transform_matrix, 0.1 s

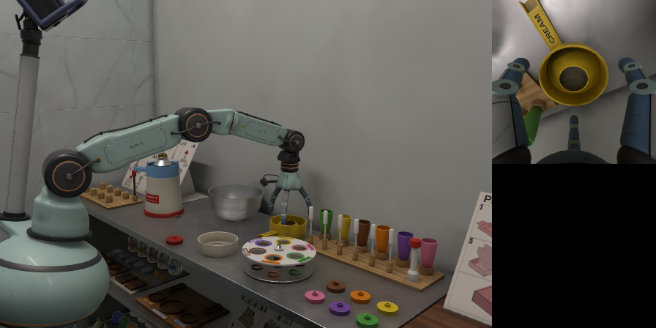R 631 -211 73, 0 0 -100, 87 50 0, 142, tips 0 -80 147, 70 40 147, -69 40 147. Base. Camera -550 -1231 567, 68 71 -20, 72 -69 1
matrix: -0.500 0.866 0.003 0.631 0.866 0.500 -0.004 -0.211 -0.005 0.001 -1.000 0.073; gripper: 0.142; thumb: 0.000 -0.080 0.147; index: 0.070 0.040 0.147; middle: -0.069 0.040 0.147
base: 0.000 0.000 0.000

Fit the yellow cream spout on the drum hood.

matrix: -0.500 0.866 0.004 0.630 0.866 0.500 -0.004 -0.213 -0.005 0.001 -1.000 0.056
